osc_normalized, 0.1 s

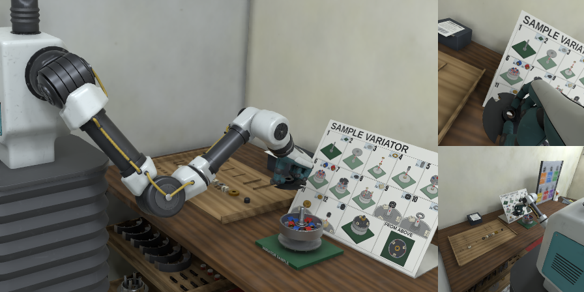R 570 -322 133, 5 20 -98, 99 -12 3, 14, tips 17 26 107, 17 66 108, 7 45 62, -10 43 56, -22 42 51. Base. Camera -526 -1453 761, 57 75 -32, 80 -59 4

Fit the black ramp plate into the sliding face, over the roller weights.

[-0.069, -0.143, 0.036, -0.004, 0.002, -0.025, 1.00, 0.000, 0.000, 0.000, 0.000, 0.000, 0.000, 0.000, 0.000, 0.000, 0.000, 0.000, 0.000, 0.000, 0.000, 0.000, 0.000, 0.000, 0.000]
